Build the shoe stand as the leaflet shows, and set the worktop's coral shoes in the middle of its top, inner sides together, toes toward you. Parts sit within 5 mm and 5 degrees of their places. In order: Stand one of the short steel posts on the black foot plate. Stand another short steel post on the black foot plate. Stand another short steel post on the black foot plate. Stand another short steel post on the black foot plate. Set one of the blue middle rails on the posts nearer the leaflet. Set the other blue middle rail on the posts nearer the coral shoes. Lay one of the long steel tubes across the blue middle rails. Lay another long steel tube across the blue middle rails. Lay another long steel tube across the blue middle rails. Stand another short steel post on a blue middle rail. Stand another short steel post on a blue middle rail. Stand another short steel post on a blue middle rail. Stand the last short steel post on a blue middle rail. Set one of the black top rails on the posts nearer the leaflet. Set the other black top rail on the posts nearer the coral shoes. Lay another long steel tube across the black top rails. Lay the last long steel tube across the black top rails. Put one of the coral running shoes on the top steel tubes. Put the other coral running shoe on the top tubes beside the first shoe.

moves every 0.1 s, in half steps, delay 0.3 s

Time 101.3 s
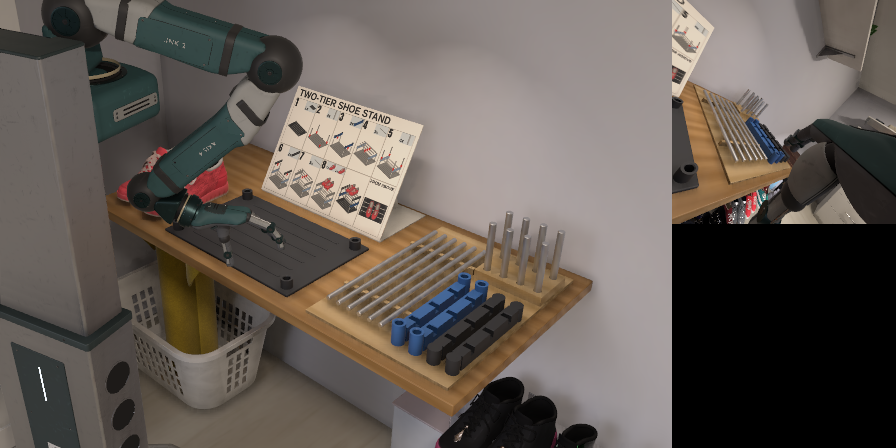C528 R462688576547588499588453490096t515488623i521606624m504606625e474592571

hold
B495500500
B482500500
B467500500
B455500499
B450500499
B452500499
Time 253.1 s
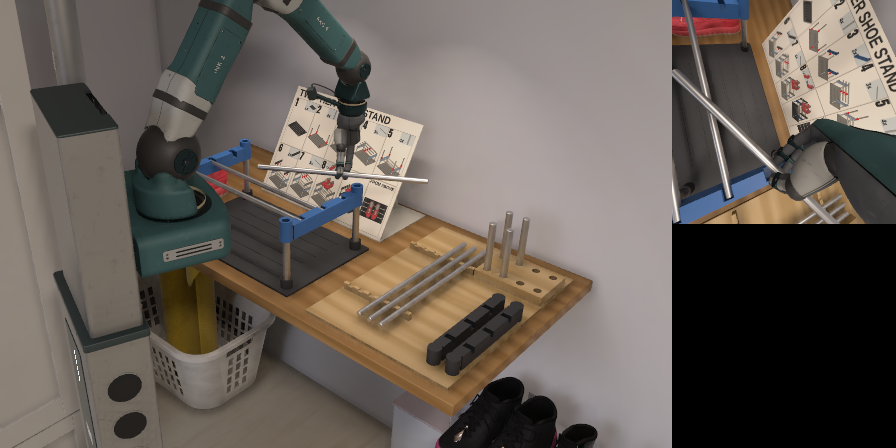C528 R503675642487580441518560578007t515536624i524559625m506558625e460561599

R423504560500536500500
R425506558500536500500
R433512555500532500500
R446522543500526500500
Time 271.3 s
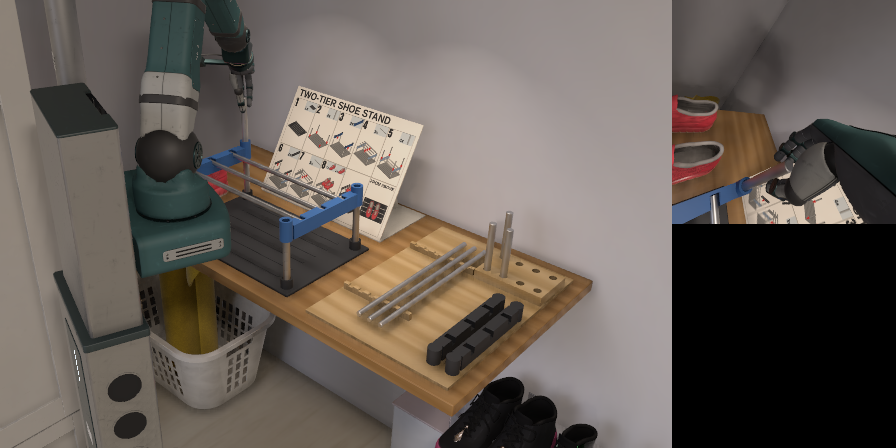C528 R443660707505600501508498600029t515526625i524570626m506568625e432557606

R500478498
R502456500
R504436498
R514432493500504500500
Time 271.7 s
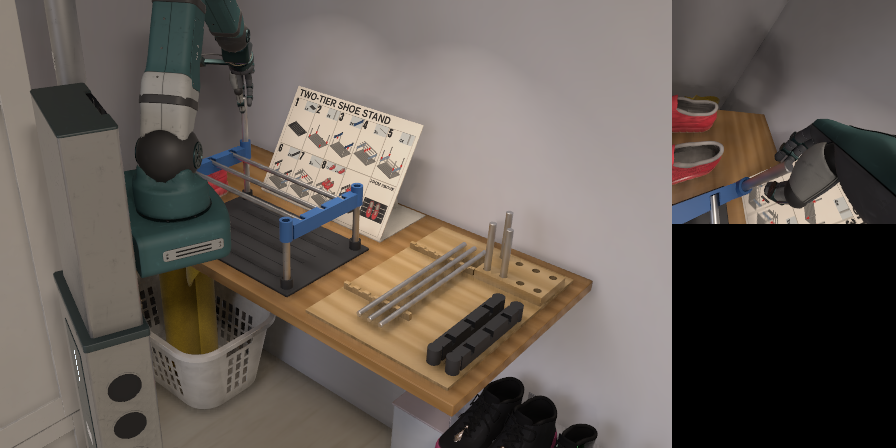C528 R443659707505600501508498600030t515524624i523569626m506569625e432557605

R545448478500510500500
R574474462498518502500
R593492453498522502500
R597498451500522500500
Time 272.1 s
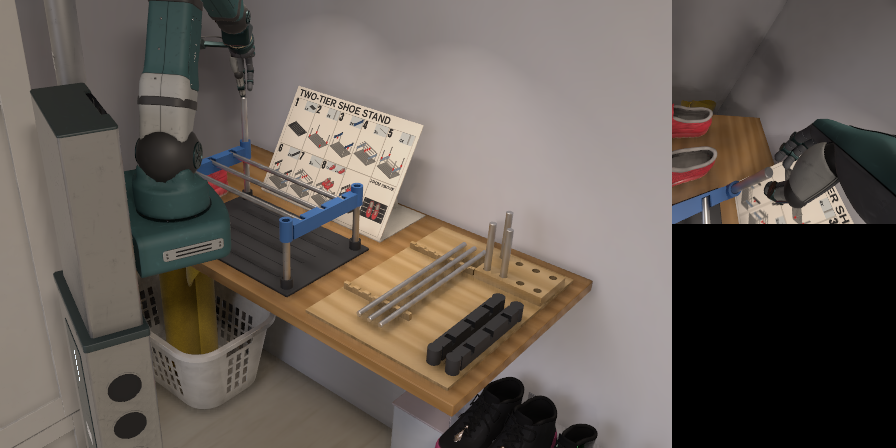C528 R445647706505600502510498600030t515524624i523569626m506569625e431554599

R599500449500524500500
R601500449500524500500
R603500449500524500500
R603500449500524500500
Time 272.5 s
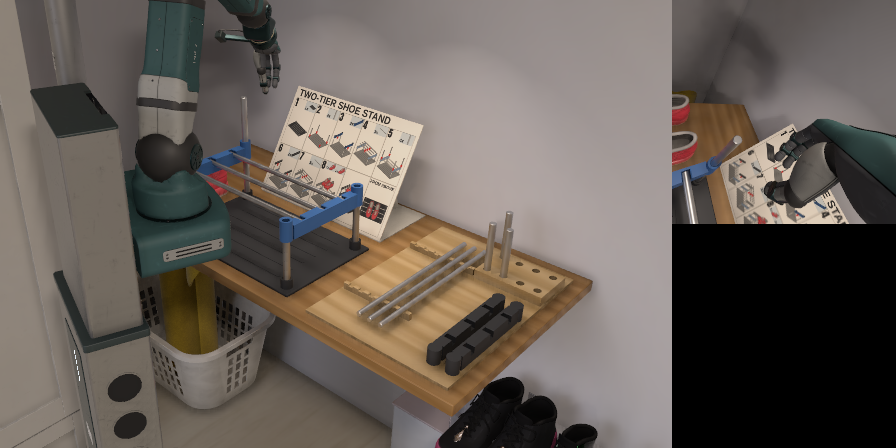C528 R462644697504600500524499597030t515524624i523569626m506569625e434552592

R603500449500524500500
R603500447498524500500
R603502447498524500500
R603502447500524500500
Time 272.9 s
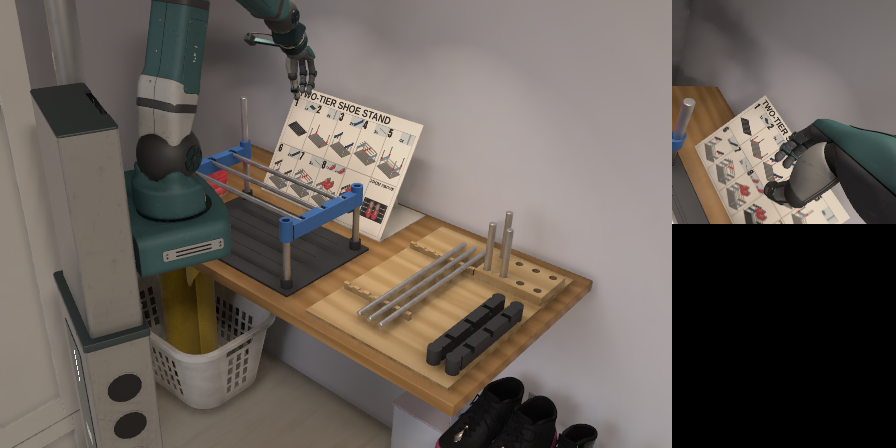C528 R483644686503600500542499591030t515524624i523569626m506569625e437551589

R603500447500524500500
R603500447500524500500
R603500447500522500500
R601500447500522498500
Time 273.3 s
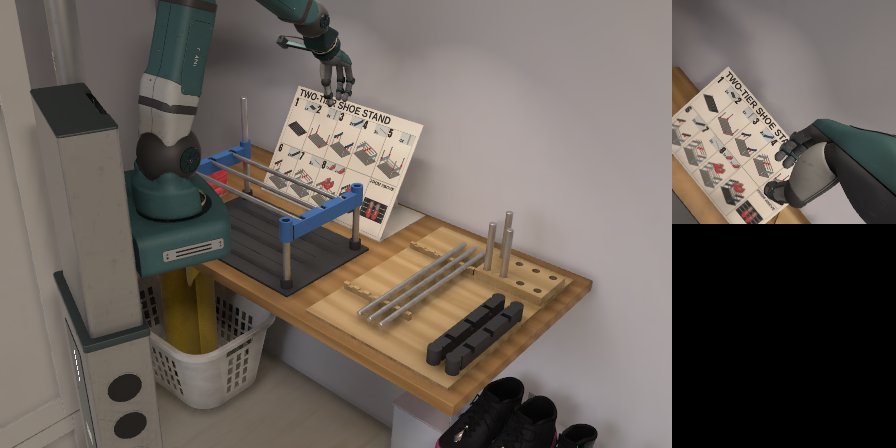C528 R504644676502600499558499582030t515524624i523569626m506569625e442551588

R601502445500522498500
R601504445500522500500
R601512447500520500500
R599522447500518498500
